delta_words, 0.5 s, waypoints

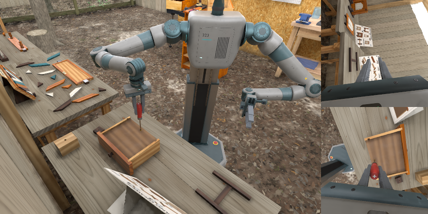R -114 689 838, -1 100 0, -94 0 -35, 27. L 446 697 753, -29 0 -96, 1 -100 0, 30. Base. Camera 911, 0 62 79, 100 0 0

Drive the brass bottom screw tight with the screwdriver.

R down 3 ccw 66 close 10 L right 0 B500500500
